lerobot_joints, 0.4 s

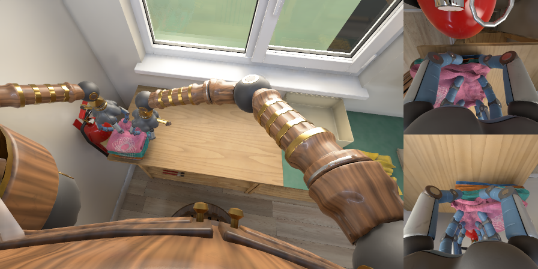R joints -17 70 -105 68 72 -52 -42, 528 386 935, 5 29 -96, -71 69 17, 60, tips 0 -40 179, 40 0 179, 0 40 179, -40 0 179. L joints 77 87 -129 101 75 -50 -104, 531 543 933, 5 0 -100, 71 70 4, 60, tips 0 40 179, 40 0 179, 0 -40 179, -40 0 178. Torso joints 550. Base. Camera 101 16 1775, 46 7 -88, 15 -99 0
{"right_j1.pos": -16.8, "right_j2.pos": 70.2, "right_j3.pos": -105.3, "right_j4.pos": 68.1, "right_j5.pos": 72.0, "right_j6.pos": -52.0, "right_j7.pos": -42.4, "right_grip.pos": 31, "right_thumb_x.pos": 0.0, "right_thumb_y.pos": -39.9, "right_thumb_z.pos": 178.9, "right_index_x.pos": 40.1, "right_index_y.pos": -0.2, "right_index_z.pos": 178.6, "right_middle_x.pos": -0.2, "right_middle_y.pos": 39.8, "right_middle_z.pos": 178.8, "right_ring_x.pos": -39.8, "right_ring_y.pos": -0.2, "right_ring_z.pos": 178.7, "left_j1.pos": 76.7, "left_j2.pos": 86.9, "left_j3.pos": -129.1, "left_j4.pos": 101.5, "left_j5.pos": 74.7, "left_j6.pos": -50.3, "left_j7.pos": -103.6, "left_grip.pos": 31, "left_thumb_x.pos": 0.0, "left_thumb_y.pos": 39.6, "left_thumb_z.pos": 178.6, "left_index_x.pos": 39.7, "left_index_y.pos": 0.2, "left_index_z.pos": 178.7, "left_middle_x.pos": -0.2, "left_middle_y.pos": -39.9, "left_middle_z.pos": 178.6, "left_ring_x.pos": -40.0, "left_ring_y.pos": 0.1, "left_ring_z.pos": 178.4, "t1.pos": 549.7, "forward.pos": 0.0, "left.pos": 0.0, "turn_left.pos": 0.0}

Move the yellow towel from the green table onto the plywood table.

{"right_j1.pos": -16.1, "right_j2.pos": 70.3, "right_j3.pos": -105.5, "right_j4.pos": 69.0, "right_j5.pos": 71.7, "right_j6.pos": -52.2, "right_j7.pos": -42.0, "right_grip.pos": 31, "right_thumb_x.pos": 0.0, "right_thumb_y.pos": -40.4, "right_thumb_z.pos": 178.8, "right_index_x.pos": 40.5, "right_index_y.pos": -0.3, "right_index_z.pos": 179.0, "right_middle_x.pos": -0.2, "right_middle_y.pos": 39.6, "right_middle_z.pos": 178.8, "right_ring_x.pos": -40.2, "right_ring_y.pos": -0.2, "right_ring_z.pos": 178.8, "left_j1.pos": 76.9, "left_j2.pos": 87.1, "left_j3.pos": -128.9, "left_j4.pos": 101.7, "left_j5.pos": 74.9, "left_j6.pos": -50.3, "left_j7.pos": -103.7, "left_grip.pos": 31, "left_thumb_x.pos": 0.0, "left_thumb_y.pos": 40.2, "left_thumb_z.pos": 178.1, "left_index_x.pos": 40.0, "left_index_y.pos": 0.4, "left_index_z.pos": 178.8, "left_middle_x.pos": 0.0, "left_middle_y.pos": -40.3, "left_middle_z.pos": 178.6, "left_ring_x.pos": -40.4, "left_ring_y.pos": 0.1, "left_ring_z.pos": 178.3, "t1.pos": 549.9, "forward.pos": 0.0, "left.pos": 0.1, "turn_left.pos": 0.0}
